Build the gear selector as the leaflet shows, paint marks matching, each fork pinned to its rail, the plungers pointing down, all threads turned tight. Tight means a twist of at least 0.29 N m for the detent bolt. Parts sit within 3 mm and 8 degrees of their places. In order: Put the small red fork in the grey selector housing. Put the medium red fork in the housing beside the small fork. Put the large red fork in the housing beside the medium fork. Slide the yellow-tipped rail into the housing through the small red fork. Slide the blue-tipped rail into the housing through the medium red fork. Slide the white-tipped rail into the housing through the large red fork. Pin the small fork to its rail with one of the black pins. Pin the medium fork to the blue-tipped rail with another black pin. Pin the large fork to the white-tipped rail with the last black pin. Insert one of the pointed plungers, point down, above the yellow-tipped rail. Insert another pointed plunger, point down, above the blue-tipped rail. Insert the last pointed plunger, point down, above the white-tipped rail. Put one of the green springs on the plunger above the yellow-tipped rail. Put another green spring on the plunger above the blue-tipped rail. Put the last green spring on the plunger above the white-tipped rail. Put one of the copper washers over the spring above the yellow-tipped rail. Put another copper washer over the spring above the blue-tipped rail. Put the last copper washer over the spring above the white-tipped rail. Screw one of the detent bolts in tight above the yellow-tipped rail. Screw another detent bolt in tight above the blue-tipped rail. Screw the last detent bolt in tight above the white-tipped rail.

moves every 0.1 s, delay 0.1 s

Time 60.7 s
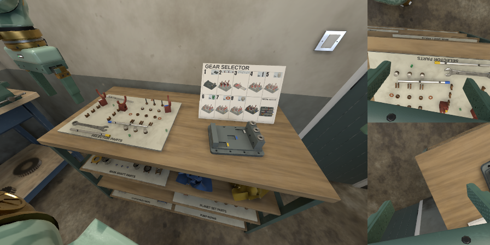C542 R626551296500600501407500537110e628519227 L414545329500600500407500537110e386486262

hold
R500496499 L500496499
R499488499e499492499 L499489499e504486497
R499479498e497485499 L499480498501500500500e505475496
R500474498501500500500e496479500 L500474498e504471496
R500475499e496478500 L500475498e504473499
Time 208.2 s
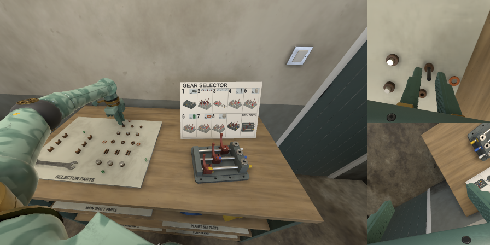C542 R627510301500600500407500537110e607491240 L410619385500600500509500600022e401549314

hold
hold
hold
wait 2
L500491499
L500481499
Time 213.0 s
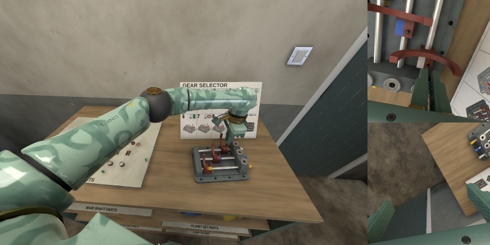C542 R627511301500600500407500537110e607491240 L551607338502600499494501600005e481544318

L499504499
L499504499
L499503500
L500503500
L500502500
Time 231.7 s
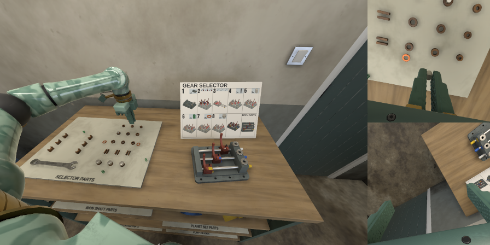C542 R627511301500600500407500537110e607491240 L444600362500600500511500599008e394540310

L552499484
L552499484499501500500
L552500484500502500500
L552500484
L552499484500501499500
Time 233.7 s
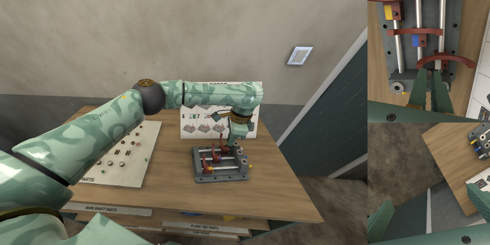C542 R627510301500600500407500537110e607490240 L554600327500600499519501598008e485540316

L518518495
L506514499
hold
hold
hold
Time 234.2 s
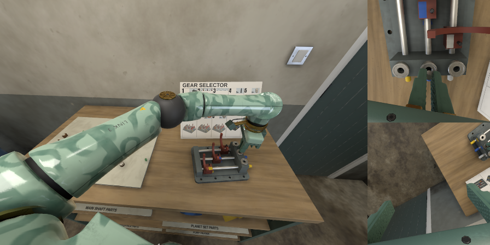C542 R627510301500600500407500537110e607490240 L562605325501600500520500598008e490543313

hold
hold
L499500500
L499500500
L499500500
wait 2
L499501499
L499503498
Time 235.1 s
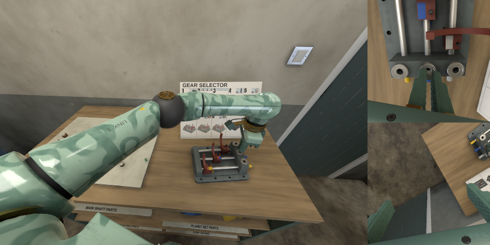C542 R627510301500600500407500537110e607490240 L561605325501600499520500598008e489544313

L500504499
L500504499
L500503499
L500503500
hold
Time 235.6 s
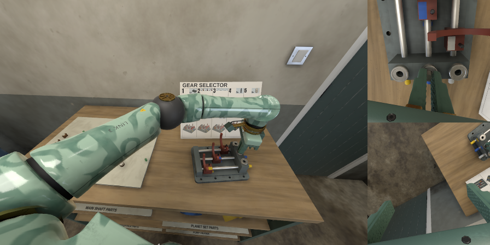C542 R627510301500600500407500537110e607490240 L561607325501600499520500598008e489545313

hold
hold
L499500500
L499501500500500500512
hold
hold
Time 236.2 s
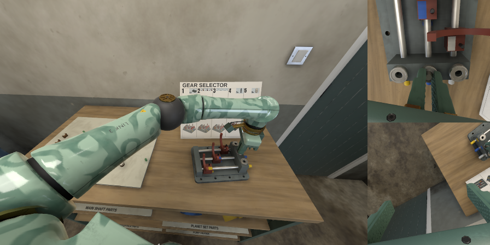C542 R627510301500600500407500537110e607490240 L561608325501600499520500598020e489545313

L500500499
L500498499
L500487499
L496477501500500499505
L479479505
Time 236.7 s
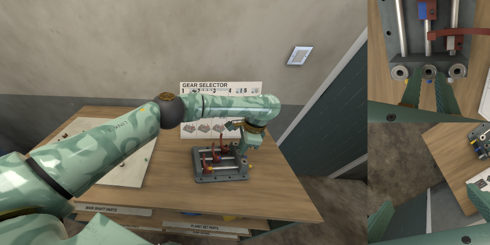C542 R627510301500600500407500537110e607490240 L561605325501600500520500598020e489544313

L461488510500499500500e461488524
L450495514
L447499515499499501500
L446501514499499501500
L447501514
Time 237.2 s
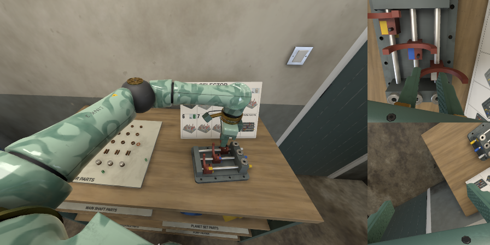C542 R627510301500600500407500537110e607490240 L537601332502600500519500598025e463539325

L446501514499499501500
L446501514499498501500
L446501514
L447501514
L447501515500499501500
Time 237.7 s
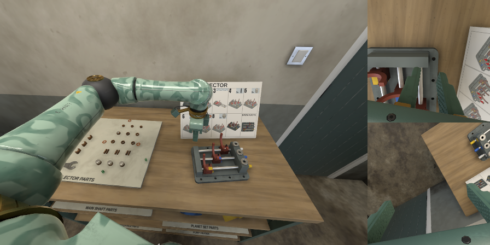C542 R627510301500600500407500537110e607490240 L509601340501600500517500599025e436539328

L446501515
L446500514499499500500
L447500514499498500500
L447501514
L447501514500499501500
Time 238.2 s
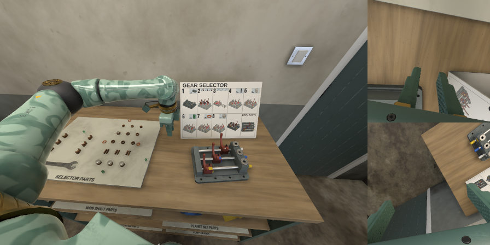C542 R627510301500600500407500537110e607490240 L481602349501600500514500599025e412540321

L448500514500499501500
L447500514
L447500514500499500500
L448500514
L448501514500498501500
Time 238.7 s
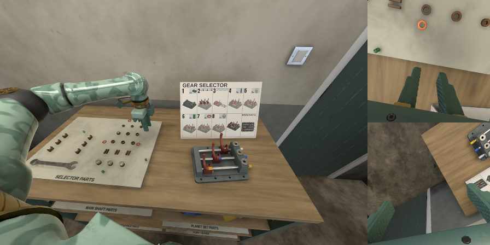C542 R627510301500600500407500537110e607490240 L455602356501600500513500599025e398541313

L448501514
L448500515500499500500
L448500514500499500500
L448500514
L449502514501499500500
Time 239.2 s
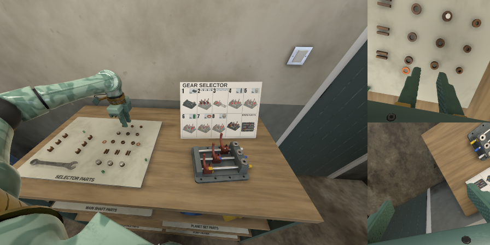C542 R627510301500600500407500537110e607490240 L425602365501600499511501599025e387542303

L454513513
L462524511501499501500
L477529506e501504501
L491528502500499501500
L499517500
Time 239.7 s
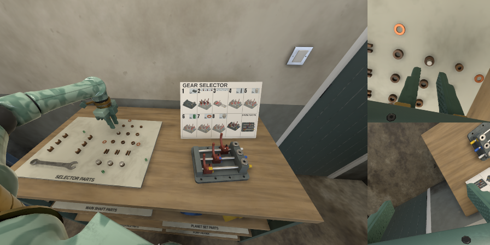C542 R627510301500600500407500537110e607490240 L408614370500600499509501600025e386544302

hold
L501500500501500500500
hold
hold
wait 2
L500499499
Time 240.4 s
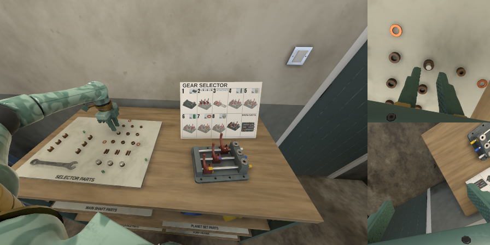C542 R627510301500600500407500537110e607491240 L409615370500600500509500600025e386544302

L501499499
hold
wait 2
L499510500
L499520500
L500520500500500501500
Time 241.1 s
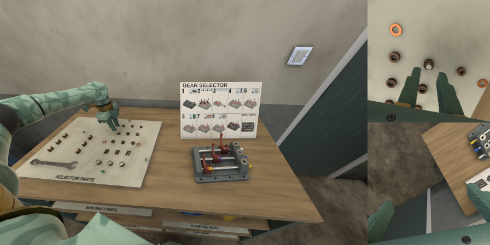C542 R627510301500600500407500537110e607491241 L409618370500600500509500600025e387546303

L500513500
L500507499
L500503499
hold
hold
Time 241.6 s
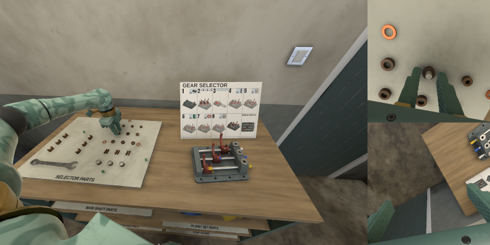C542 R627510301500600500407500537110e607491240 L409624370499600500509500600025e387547304

L500500500500500500475
hold
hold
L499499500
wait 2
L500492500
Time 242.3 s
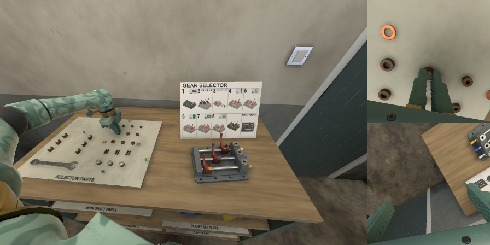C542 R627510301500600500407500537110e607491240 L409624370500600500509500600008e388547304

L500483499
L500470499
L501460499
L507454498
L517455496
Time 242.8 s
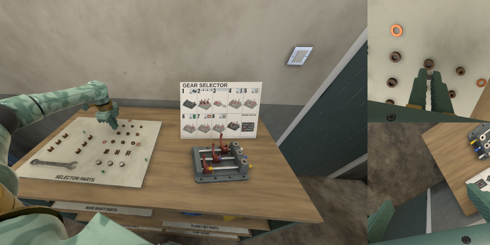C542 R627510301500600500407500537110e607491240 L409610370499600500509500600008e385543302

L533469494
L546485492
L552494492
L554496491e516496516
L554497491
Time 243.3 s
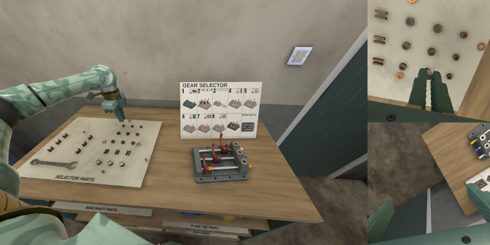C542 R627511301500600500407500537110e607490240 L430599366499600500509500600008e390540307

L554497491
L553498491
L553498491
L553497491
L553497490
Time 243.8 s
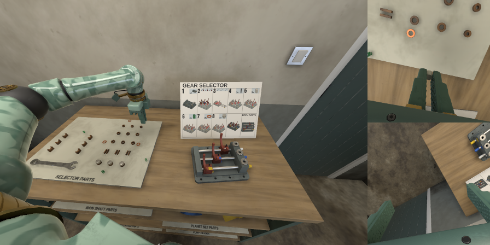C542 R627511301500600500407500537110e607491240 L458598361499600500509500600008e403539317

L553497491
L553497491
L553497491
L553497491
L553497491
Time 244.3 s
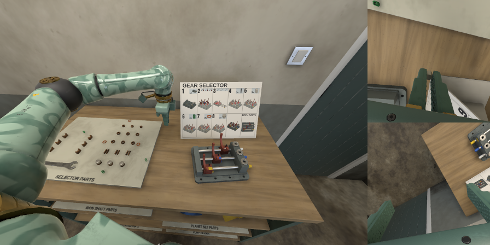C542 R627511301500600500407500537110e607491240 L487596356500600499509501600008e424538325

L553498491
L553498491
L553497491501500499500
L553496491
L553497491
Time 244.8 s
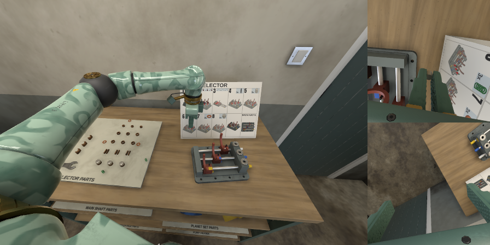C542 R627511301500600500407500537110e607491240 L515595351500600499509501600008e449537328

L553497491
L551497491
L542497493
L530498495
L515499497
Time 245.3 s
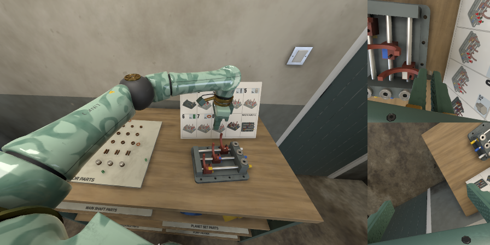C542 R627511301500600500407500537110e607491240 L541594347500600499509501600008e473537322

hold
L500499501
hold
hold
hold
